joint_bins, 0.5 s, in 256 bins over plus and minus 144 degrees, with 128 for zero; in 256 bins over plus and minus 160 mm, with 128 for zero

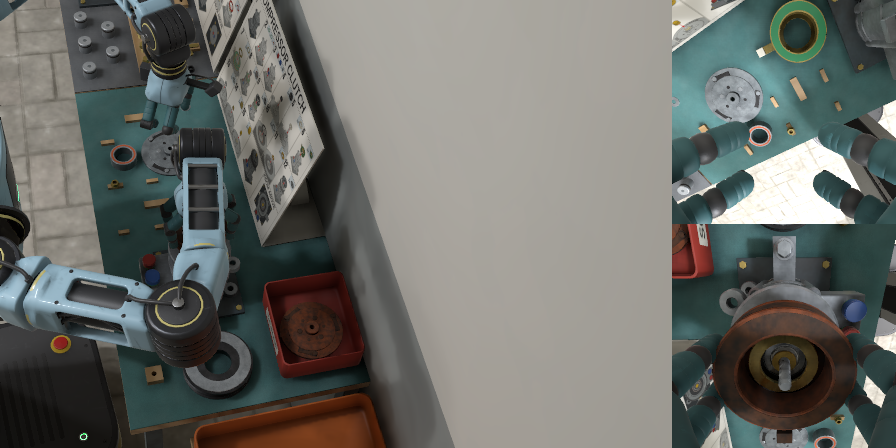R joints 102 42 -97 117 -82 86 80, 402 -113 189, 0 0 -100, -100 9 0, 79, tips 19 -47 131, 19 48 131, -19 48 131, -19 -48 131. L joints 100 38 -88 113 -79 95 -49, 406 95 236, 0 0 -100, -57 -82 0, 39, tips 19 28 112, 19 -28 112, -19 -27 112, -19 27 112. Torso joints 697. Base. Camera 135 -960 1553, 30 48 -82, 93 -35 13

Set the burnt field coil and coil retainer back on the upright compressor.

127 128 125 128 126 125 130 148 128 128 128 128 128 128 128 128 128 128 128 128 129 128 127 128 128 128 128 90 128 128 128 128 128 128 128 128 128 128 128 128 128 128 128 128
